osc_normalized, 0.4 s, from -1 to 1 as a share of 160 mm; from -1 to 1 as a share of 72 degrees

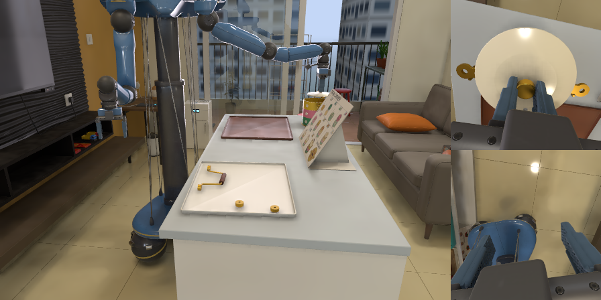R 452 -271 927, 5 0 -100, 0 -100 0, 94. L 115 864 1033, 1 0 -100, 95 -30 0, 25. Base. Camera 1941 -29 1361, -93 16 -34, 18 98 -1

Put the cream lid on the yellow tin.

[0.000, 0.000, 0.000, 0.000, 0.000, 0.000, -1.00, -0.035, -0.106, -0.022, 0.000, 0.000, 0.000, 0.99, 0.000, 0.000, 0.000]
